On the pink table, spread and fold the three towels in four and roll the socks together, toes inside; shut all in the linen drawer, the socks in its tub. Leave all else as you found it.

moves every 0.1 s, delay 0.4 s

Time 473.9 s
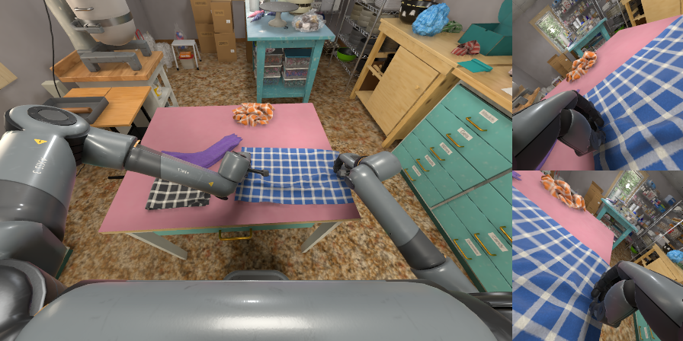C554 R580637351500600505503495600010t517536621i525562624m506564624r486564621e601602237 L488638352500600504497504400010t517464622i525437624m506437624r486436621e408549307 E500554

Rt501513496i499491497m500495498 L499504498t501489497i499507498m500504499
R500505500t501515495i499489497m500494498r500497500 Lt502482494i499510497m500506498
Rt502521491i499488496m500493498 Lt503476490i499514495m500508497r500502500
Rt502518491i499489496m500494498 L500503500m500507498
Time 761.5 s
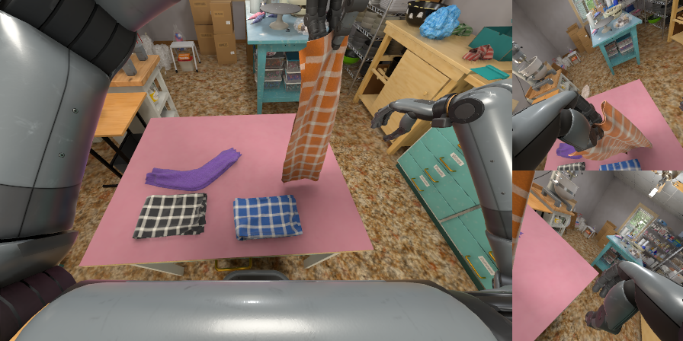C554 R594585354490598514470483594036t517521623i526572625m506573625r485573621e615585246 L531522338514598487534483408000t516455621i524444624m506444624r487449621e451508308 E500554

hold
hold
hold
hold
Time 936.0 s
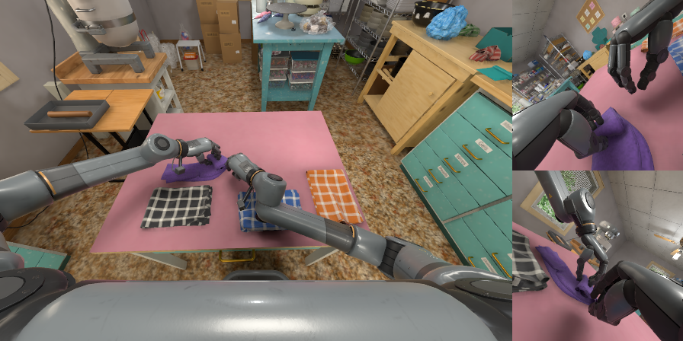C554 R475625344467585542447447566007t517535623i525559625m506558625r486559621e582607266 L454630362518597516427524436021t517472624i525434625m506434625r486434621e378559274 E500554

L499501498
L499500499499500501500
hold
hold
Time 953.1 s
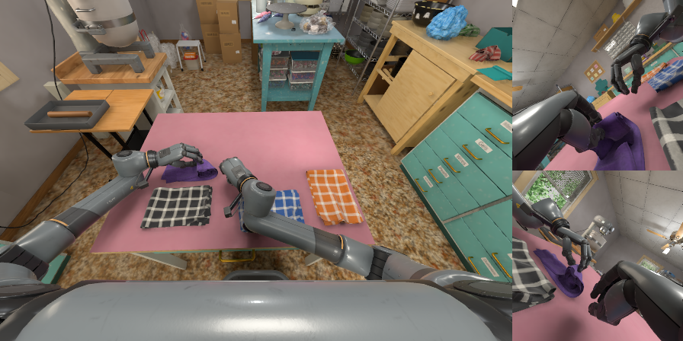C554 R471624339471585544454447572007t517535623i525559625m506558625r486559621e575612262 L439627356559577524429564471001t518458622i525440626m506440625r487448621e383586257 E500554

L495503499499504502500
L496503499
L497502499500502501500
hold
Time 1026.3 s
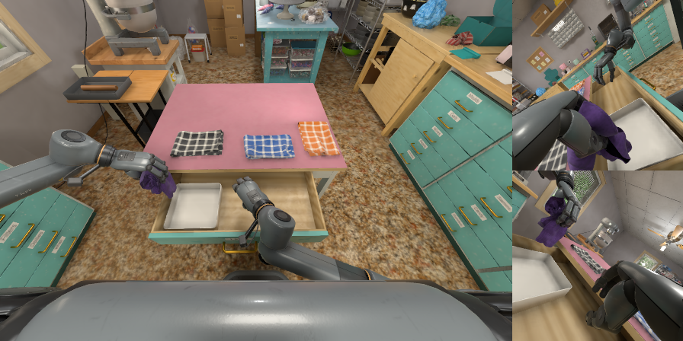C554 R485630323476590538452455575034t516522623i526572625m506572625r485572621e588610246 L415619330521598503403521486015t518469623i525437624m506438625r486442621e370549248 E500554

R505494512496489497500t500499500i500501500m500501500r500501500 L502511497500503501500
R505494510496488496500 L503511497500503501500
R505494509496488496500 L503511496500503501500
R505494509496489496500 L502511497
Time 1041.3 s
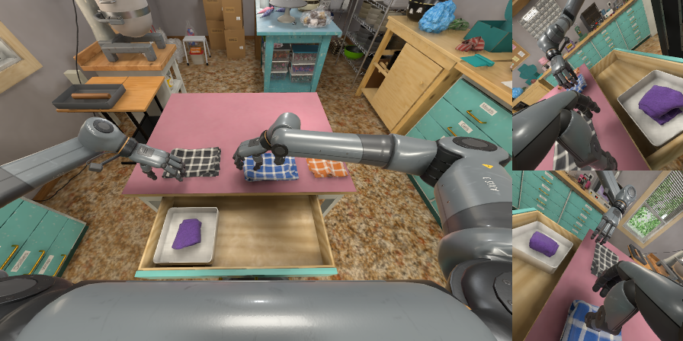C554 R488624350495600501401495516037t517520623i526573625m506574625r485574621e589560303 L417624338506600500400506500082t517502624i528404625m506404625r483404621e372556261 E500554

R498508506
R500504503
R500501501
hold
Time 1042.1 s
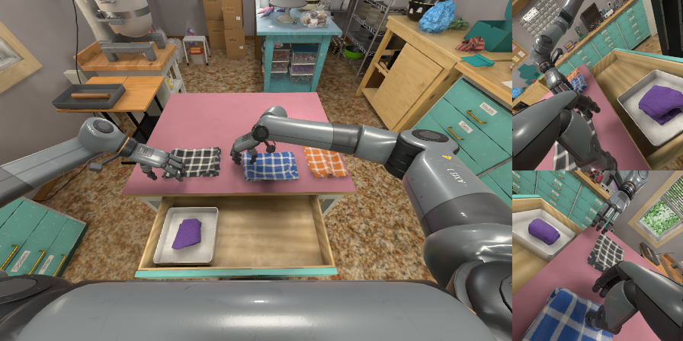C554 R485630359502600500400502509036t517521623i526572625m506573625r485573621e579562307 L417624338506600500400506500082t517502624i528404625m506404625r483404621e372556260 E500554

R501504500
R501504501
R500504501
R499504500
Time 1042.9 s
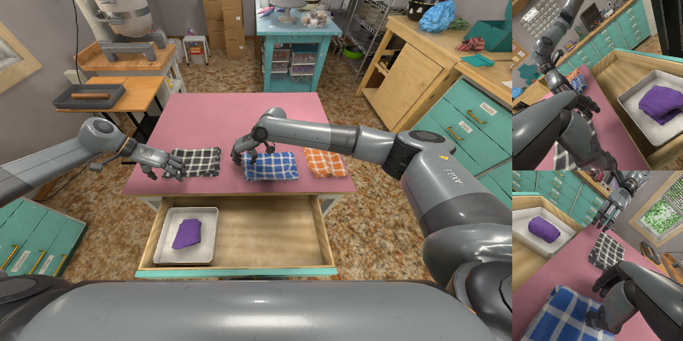C554 R486632359503600500400503509036t517521623i526572625m506573625r485573621e578563307 L417624338506600500400506500082t517502624i528404625m506404625r483404621e372556260 E500554

R500500500
R500500500
R500503500
R500507500
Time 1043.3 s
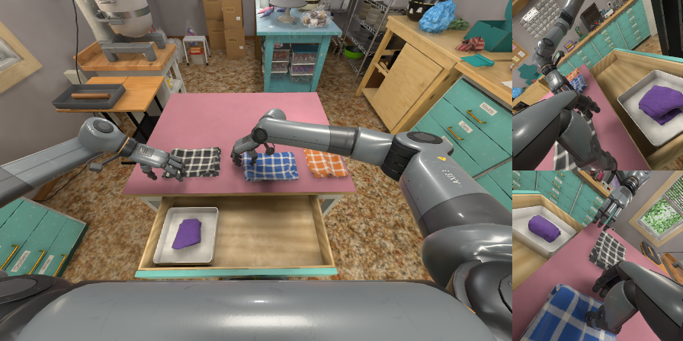C554 R486633359503600500400503509036t517521623i526572625m506573625r485573621e578564307 L417624338506600500400506500082t517502624i528404625m506404625r483404621e373556260 E500554

R500508500
R500507500
R501507500
R501506499
R501506499i500501500
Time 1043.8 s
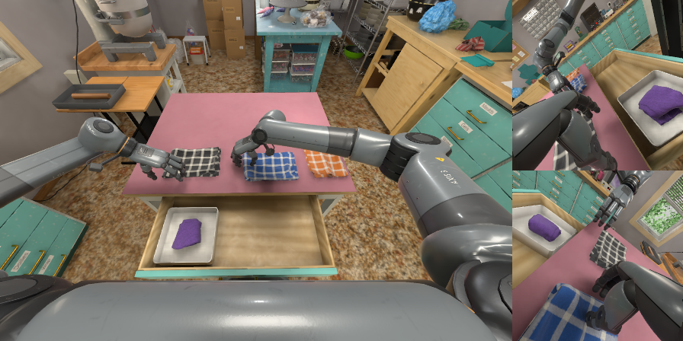C554 R486635359503600500400503509036t517521623i526572625m506573625r485573621e577565307 L417624338506600500400506500082t517502624i528404625m506404625r483404621e372556260 E500554

hold
R502505500
R502504500i500502500
Rt500500501
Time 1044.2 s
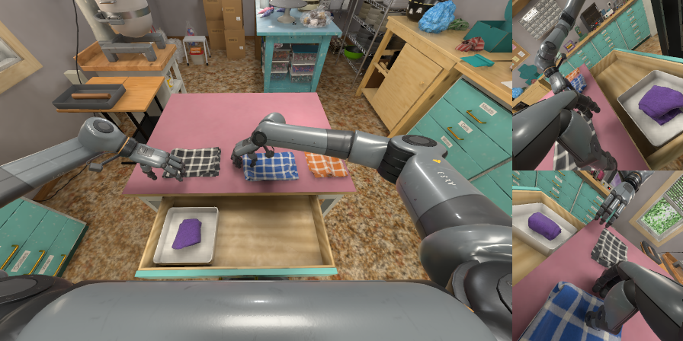C554 R485636360502600500400502509036t517520623i526572625m506573625r485573621e577566308 L417624338506600500400506500082t517502624i528404625m506404625r483404621e372556261 E500554

hold
Ri500502501
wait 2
R501504500t499499500
Rt499502500i500499500m500498500r500498500
R502504499t500505499i500497500m500499500r501494500
R503504499t500510498i500494499m500498499
R503503500t501519496i499489498m500495499r500495500
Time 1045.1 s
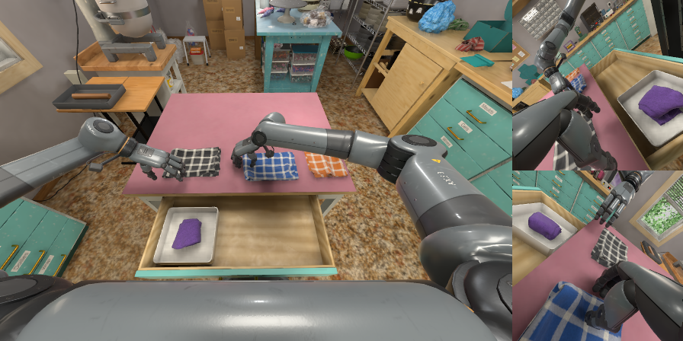C554 R485636360503600500400503509035t517521624i526573625m506573625r485573621e577566308 L417624338506600500400506500082t517502624i528404625m506404625r483404621e372556261 E500554

R504503500t503526492i499484496m500493498
R503503499t503529489i499483495m500491498r500497500
R502502499t503521491i499487496m500491498r500496500
R503502500t502513495i499489497r500495500
R503503500t502514494i499488496m500493498
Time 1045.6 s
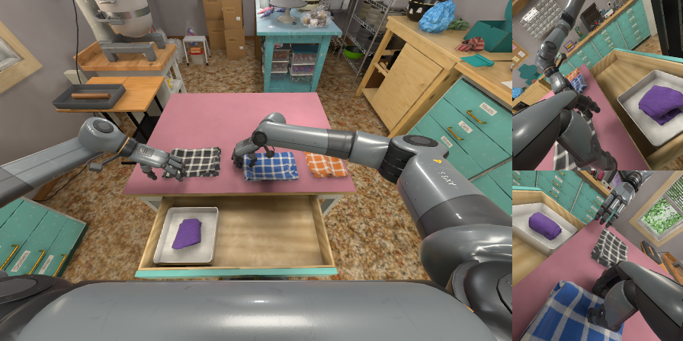C554 R486636360503600500400503509017t517533622i525565624m506569624r486567621e578566307 L417624338506600500400506500082t517502624i528404625m506404625r483404621e373556261 E500554

R503503500i499487496r500496500
R504503500t502516493i499485495m500493498r500497500
R504504499t503517492i499484494m500492498r500497500
R504504499t503518491
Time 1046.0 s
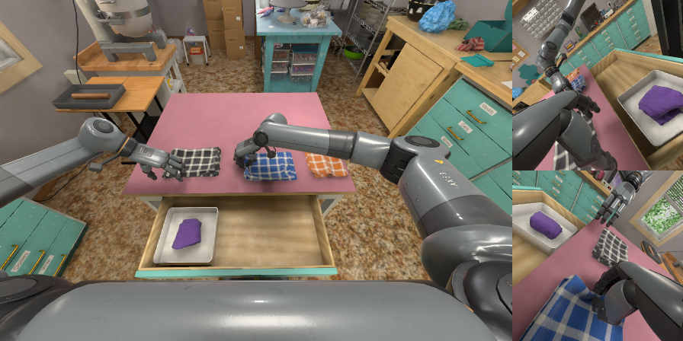C554 R487636360503600500400503509000t518545618i525561623m506563623r486562621e579566307 L417624338506600500400506500082t517502624i528404625m506404625r483404621e373556261 E500554

Ri499483494m500492498r500498500
R503504499t503519491
R503503499m500492498
R503503499t503520490i499482493r500498500
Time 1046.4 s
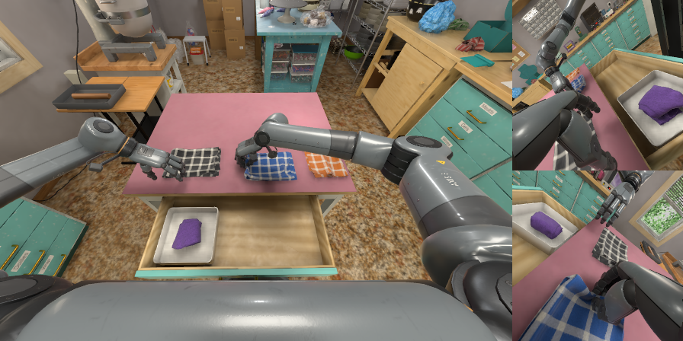C554 R488636360502600500400502509000t518545619i525561624m506562623r486559621e579566306 L417624338506600500400506500082t517502624i528404625m506404625r483404621e373556261 E500554

Rt503521490i498481493m500491497
hold
Rm500490496
Rt503522489i498481492r500499500
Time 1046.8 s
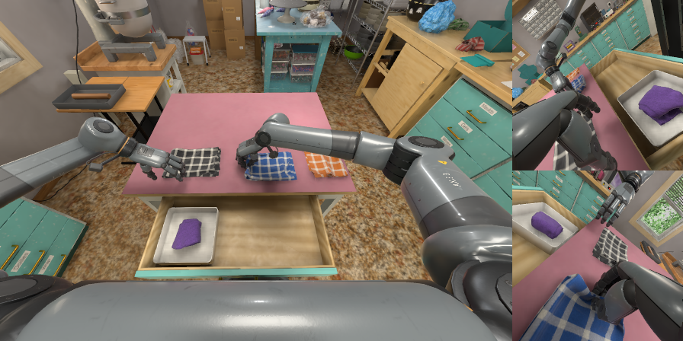C554 R489636359502600500400502509000t518545619i525561624m506561624r487557621e580566306 L417624338506600500400506500082t517502624i528404625m506404625r483404621e372556261 E500554

Ri498480492m500489496
Rr500499500
hold
Rt503523488r500499499
hold
Rr500499500
hold
R502502499
R502499499
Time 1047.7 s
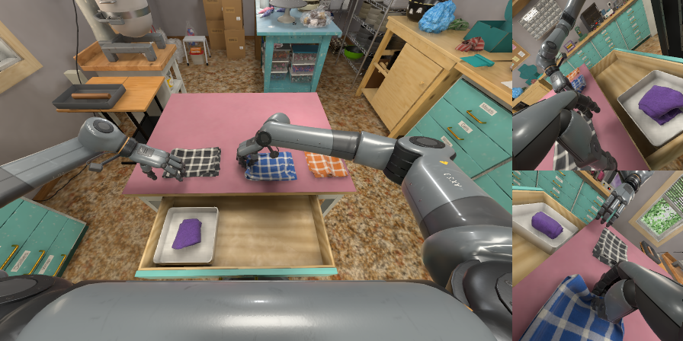C554 R489636360502600501400502509000t518545620i525560625m506561624r487555621e580566306 L417624338506600500400506500082t517502624i528404625m506404625r483404621e373556261 E500554

R502495500
R501489500i498479491
R501483500m500489495
R502481500499500500500r500499500
R503481500
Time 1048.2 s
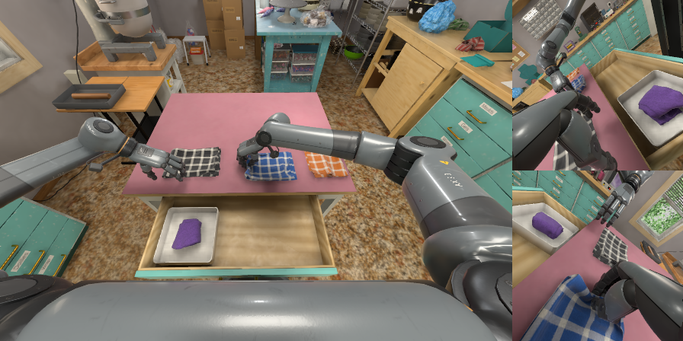C554 R489635359503600500400503509000t518545620i525560625m506560624r487554621e581565306 L417624338506600500400506500082t517502624i528404625m506404625r483404621e373556260 E500554

R503481500
R504481500
R506481500
R506481499
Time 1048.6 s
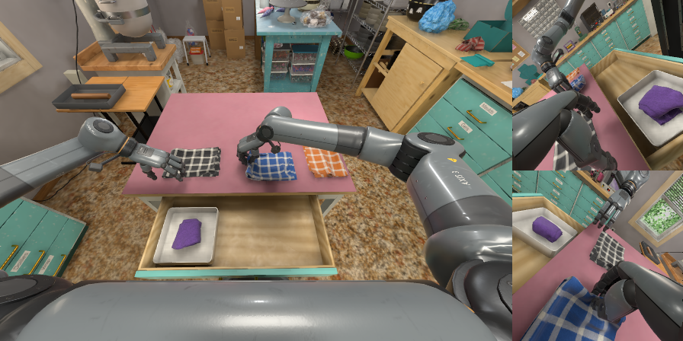C554 R490628359503600499400503509000t518545620i525560625m506560624r487554621e583562306 L417624338506600500400506500082t517502624i528404625m506404625r483404621e373556261 E500554

R507482500
R508483500e507487499
R509482500e508488498
R509482499
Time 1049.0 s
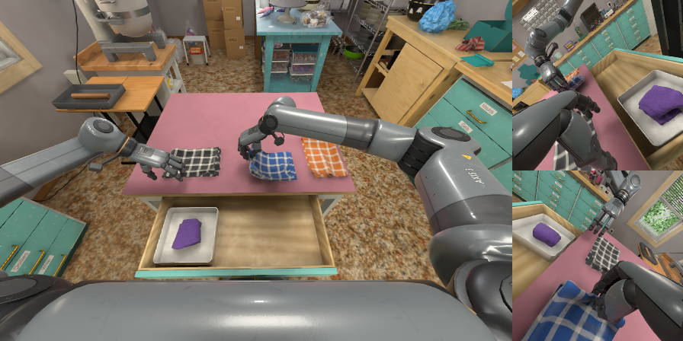C554 R492620359503600499400503509000t518545620i525560625m506560624r487553621e586558305 L417624338506600500400506500082t517502624i528404625m506404625r483404621e373556260 E500554

R509483499
R509483499
R510483499500499500500
R508487499
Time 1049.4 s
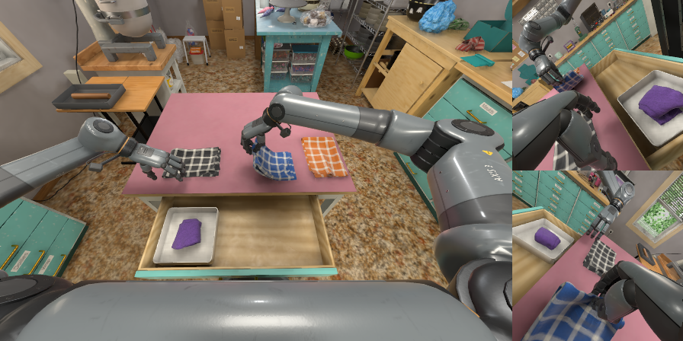C554 R496612359503600499400503509000t518545620i525560625m506560624r487553621e589554304 L417624338506600500400506500082t517502624i528404625m506404625r483404621e373556260 E500554

R504494500
hold
R500500500
hold
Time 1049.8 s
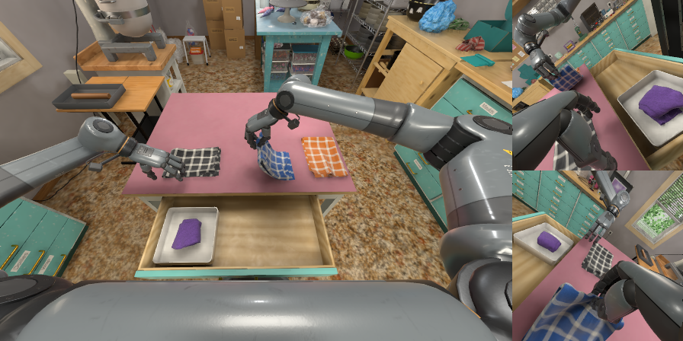C554 R500605358503600500400503509000t518545620i525560625m506560624r487553621e592551303 L417623338506600500400506500082t517502624i528404625m506404625r483404621e372556260 E500554

hold
R502496499500499500500
R505492499500499501500
R509488499
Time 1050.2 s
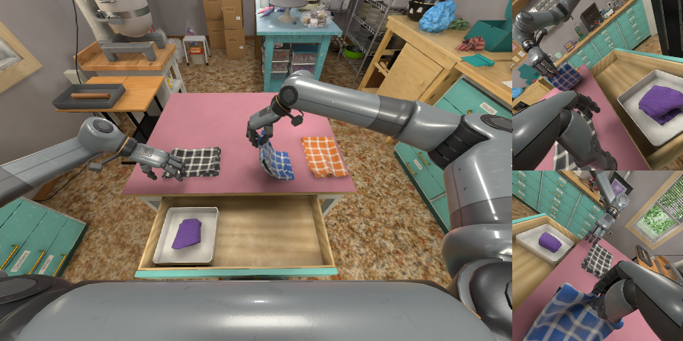C554 R501604358503600499400503508000t518545620i525560625m506560624r487553621e592550303 L417624338506600500400506500082t517502624i528404625m506404625r483404621e373556260 E500554

R512486499500499502500
R514483499500499503500
R516482499500499503500
R516481498500499504500
R516482498500499504500
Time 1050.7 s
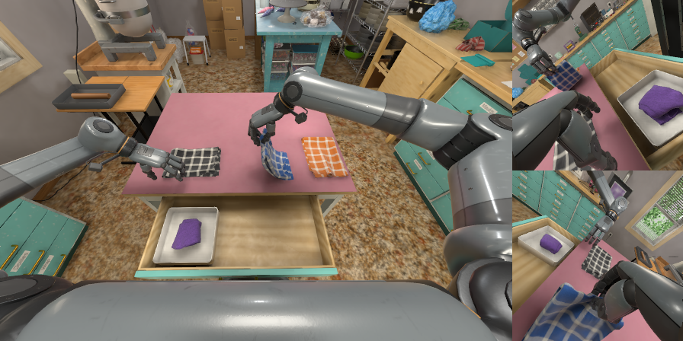C554 R503600358501600500400501507000t518545620i525560625m506560624r487553621e595549301 L417624338506600500400506500082t517502624i528404625m506404625r483404621e373556260 E500554

R517482498500500504500e513492489
R517482498500500504500e513492488
R518482498500499505500e512495488
R519484498499499505500
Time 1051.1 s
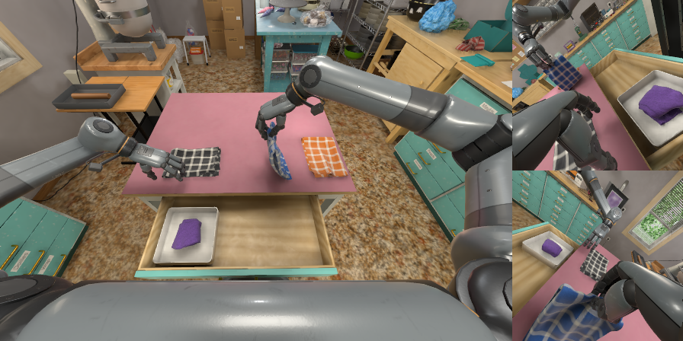C554 R510592357496600500400496506000t518545620i525560625m506560624r487553621e601547296 L417624338506600500400506500082t517502624i528404625m506404625r483404621e372556260 E500554

R519486497499499505500
R519485496500499506500
R519486492500499506500
R519487489500499506500
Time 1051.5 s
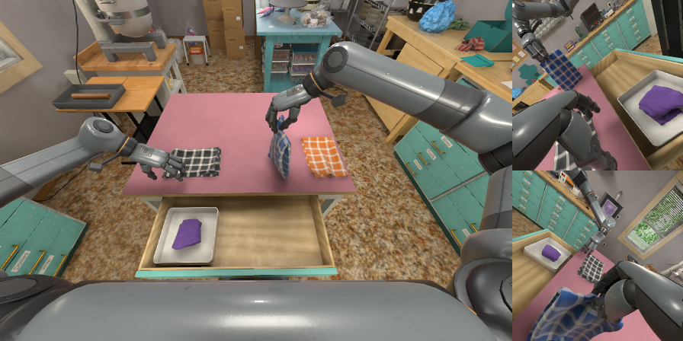C554 R517584357489599501401489505000t518545620i525560625m506560624r487553621e606545291 L417624338506600500400506500082t517502624i528404625m506404625r483404621e373556261 E500554

R518489487500499507500
R517491485500499507500
R515495482499499507500
R513498479499499507500
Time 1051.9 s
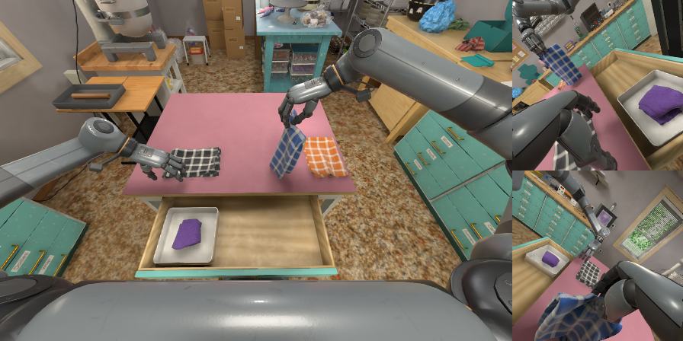C554 R526578354480598501402480504000t518545620i525560625m506560624r487553621e612544283 L417624338506600500400506500082t517502624i528404625m506404625r483404621e373556260 E500554

R510499478500499506500e511492476
R508499477500499506500e509488477
R507499476499499506500
R507499476499499505500
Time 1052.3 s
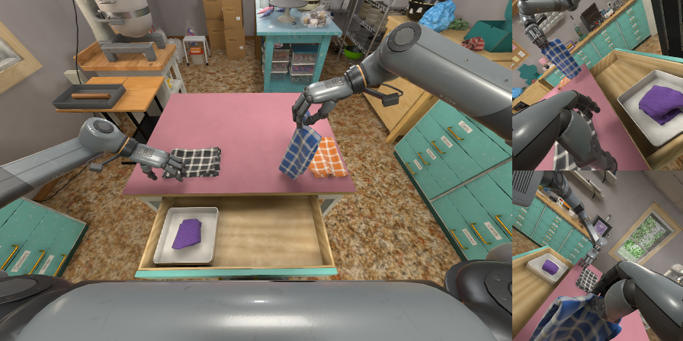C554 R532575346469595500405469502000t518545620i525560625m506560624r487553621e618542273 L417624338506600500400506500082t517502624i528404625m506404625r483404621e372556260 E500554

R507500477500499505500
R506500477500499505500
R506500478499499504500
R505500481499499503500e502491481
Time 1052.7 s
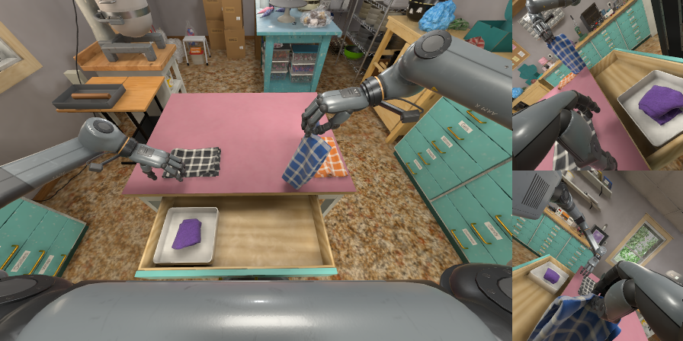C554 R536574336461592500408461502000t518545620i525560625m506560625r487553621e622536262 L417624338506600500400506500082t517502624i528404625m506404625r483404621e373556260 E500554

R504501482500499503500e502499483
R503502483500500503500e503507483
R503502484499500503500e504512483
R504503483499499503500e504513483
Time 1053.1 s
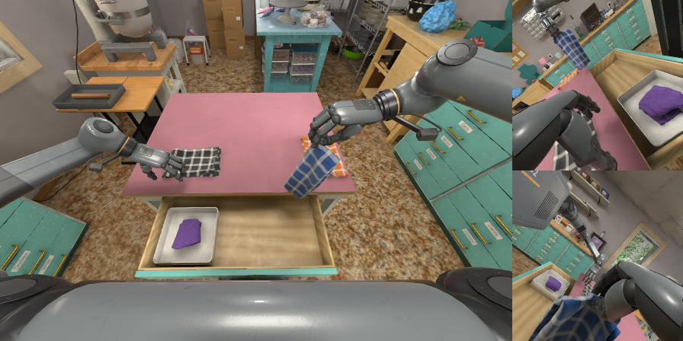C554 R538574326455589500411455501000t518545620i525560625m506560625r487553621e623530252 L417624338506600500400506500082t517502624i528404625m506404625r483404621e372556261 E500554

R504504480500499503500e504515479
R504505478500500503500e504522476
R505506477499500503500e503530475
R506508478e502535474
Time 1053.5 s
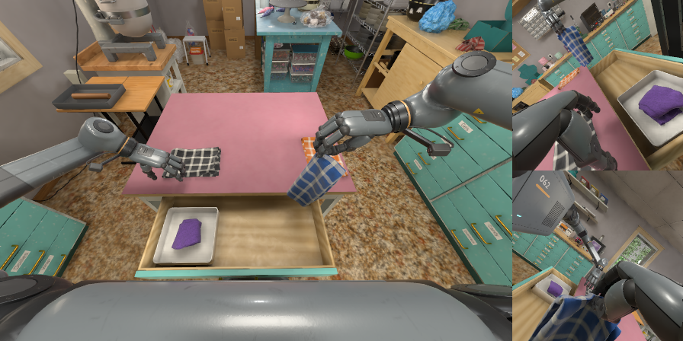C554 R540575319451587500413451501000t518545620i525560625m506560625r487553621e624534245 L417624338506600500400506500082t517502624i528404625m506404625r483404621e372556261 E500554

R507511480500500501500e499534474
R506514483e497528477
R505519486e496519484
R504521490499499500500e498509489
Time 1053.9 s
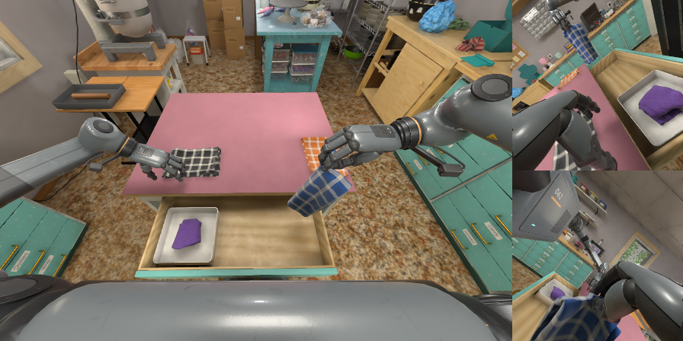C554 R541576310447585500415447501000t518545620i525560625m506560625r487553621e626546233 L417623338506600500400506500082t517502624i528404625m506404625r483404621e372555260 E500554

R504523493e499504492
R503524495e499502496
R502524497500500498500
R502522498
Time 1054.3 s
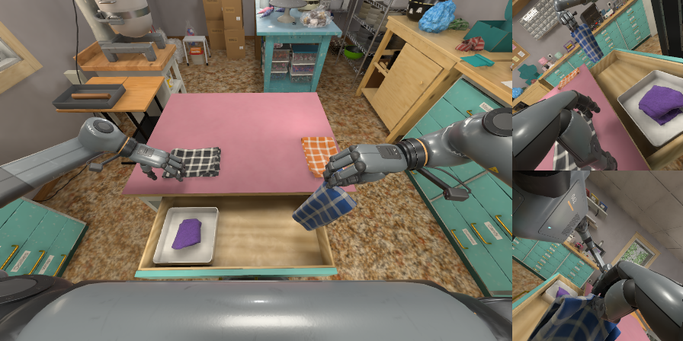C554 R544584303446584500416446500000t518545620i525560625m506560625r487553621e624556225 L417624338506600500400506500082t517502624i528404625m506404625r483404621e372556261 E500554

R502520499500500497500
R501517500500500497500
R500513500500500497500
R500508500e501497502
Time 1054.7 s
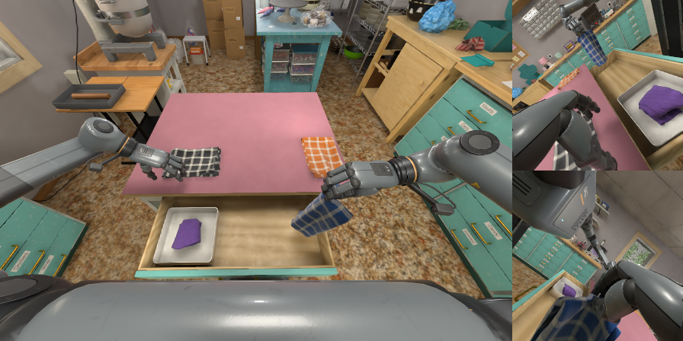C554 R545595301447585499415447500000t518545620i525560625m506560625r487553621e624557224 L417624338506600500400506500082t517502624i528404625m506404625r483404621e372556261 E500554

R500503499e501496500
hold
R500500500
hold
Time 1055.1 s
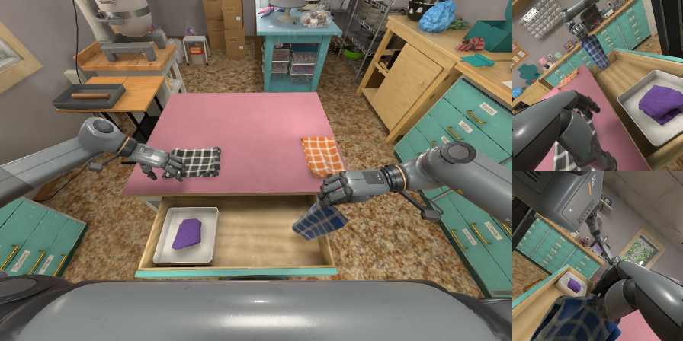C554 R545602300450587499413450500000t518545620i525560625m506560625r487553621e624556225 L417624338506600500400506500082t517502624i528404625m506404625r483404621e372556260 E500554

hold
hold
hold
hold
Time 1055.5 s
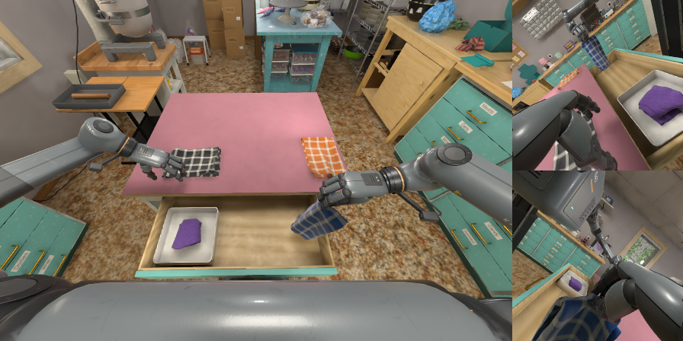C554 R546602300450587499413450500000t518545620i525560625m506560625r487553621e624556225 L417624338506600500400506500082t517502624i528404625m506404625r483404621e372556261 E500554

hold
hold
hold
hold
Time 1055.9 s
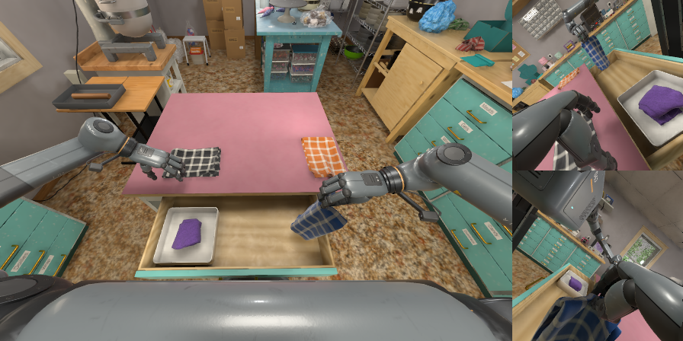C554 R546602300450587499413450500000t518545620i525560625m506560625r487553621e624556225 L417624338506600500400506500082t517502624i528404625m506404625r483404621e372556261 E500554

hold
hold
hold
hold
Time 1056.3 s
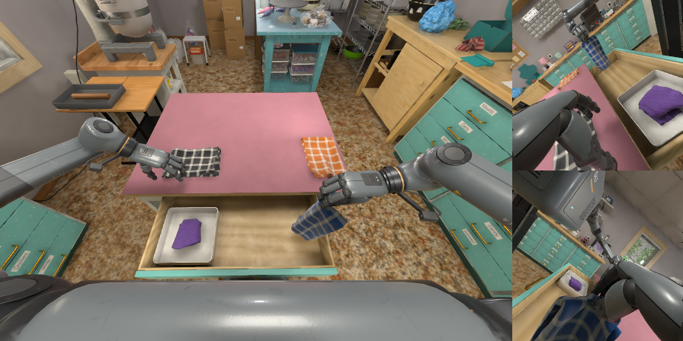C554 R546602300450587499413450500000t518545620i525560625m506560625r487553621e624556225 L417624338506600500400506500082t517502624i528404625m506404625r483404621e372556260 E500554

hold
hold
hold
R500502500
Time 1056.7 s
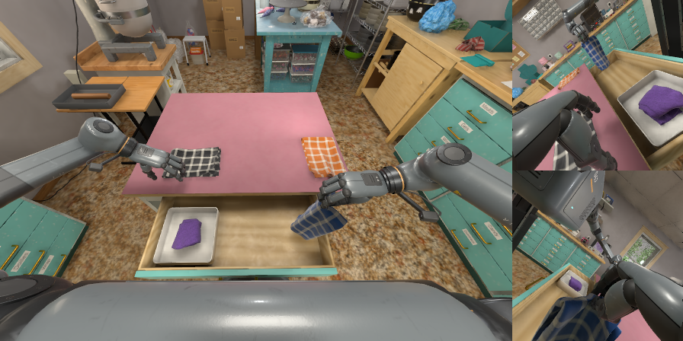C554 R546602300450587499413450501000t518545620i525560625m506560625r487553621e624556225 L417624338506600500400506500082t517502624i528404625m506404625r483404621e372556260 E500554

R499505499
R498508499500499500500
R497509499
R494510499
R491509499501499500500
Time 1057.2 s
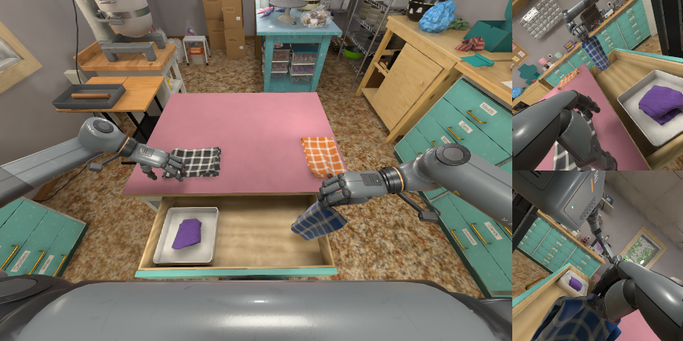C554 R545603300450587499413450500000t518545620i525560625m506560625r487553621e624556225 L417624338506600500400506500082t517502624i528404625m506404625r483404621e372556261 E500554

R489507499
R488506500500500501500e501501507
R487505500
R487504500
